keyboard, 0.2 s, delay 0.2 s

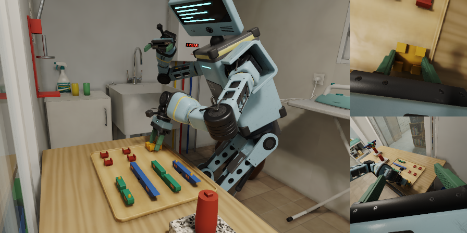R -97 -14 1232, -28 33 -90, -95 4 31, 110. L -78 395 942, -30 94 -16, -47 0 88, 56. Base. Camera 1179, 1 27 96, 100 -4 0

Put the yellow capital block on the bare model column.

L> d1 r20 s3 x10
